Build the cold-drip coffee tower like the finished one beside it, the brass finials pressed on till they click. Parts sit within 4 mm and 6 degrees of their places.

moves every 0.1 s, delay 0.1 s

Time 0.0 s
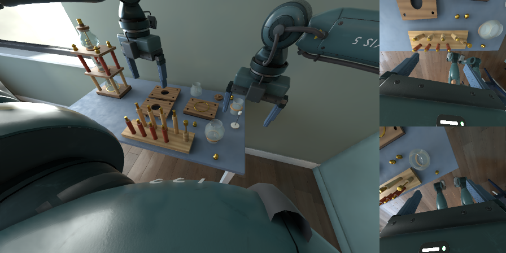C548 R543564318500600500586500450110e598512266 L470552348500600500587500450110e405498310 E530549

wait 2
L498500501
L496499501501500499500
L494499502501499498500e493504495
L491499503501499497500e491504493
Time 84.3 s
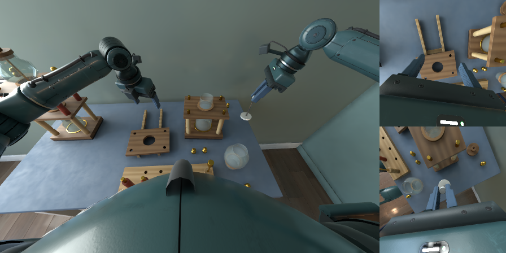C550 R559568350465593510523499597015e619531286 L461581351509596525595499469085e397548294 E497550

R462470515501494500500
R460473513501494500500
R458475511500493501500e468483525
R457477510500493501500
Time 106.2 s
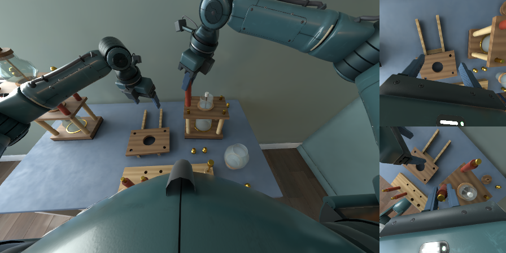C550 R499558349468593519553500585021e585520310 L461581351509596525595499469085e397548294 E497550

R500506500
R500503499
hold
hold
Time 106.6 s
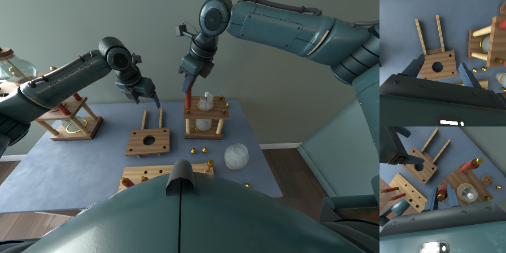C550 R499561349468593520553500585021e586521310 L461581351509596525595499469085e397548294 E497550

hold
R500501500
R500503500
R500505500
R501506500
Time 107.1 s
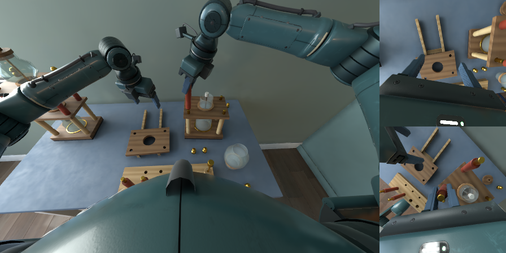C550 R499562349468593520553500585021e586522310 L461581351509596525595499469085e397548294 E497550

R501506500
R500506500
R499506500
R499506500e500499500
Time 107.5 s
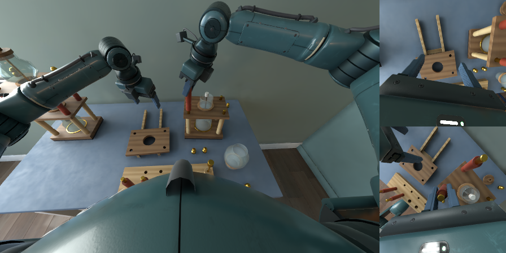C550 R499565349468593520553500585021e586523310 L461581351509596525595499469085e397548294 E497550

R500505499
R500504499
R500506500
R500506500
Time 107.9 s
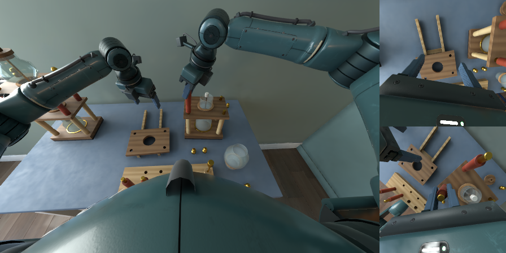C550 R499567349468593520553500585021e586523310 L461581351509596525595499469085e397548294 E497550

R500506500
R500505500
R500504500
hold
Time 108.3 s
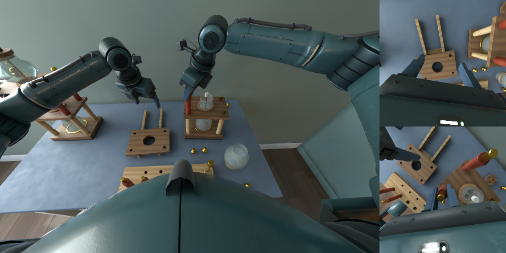C550 R499569349468593520553500585021e586525310 L461581351509596525595499469085e397548294 E497550

hold
R500502500499500500519
R500501500
R500500500
R500496500
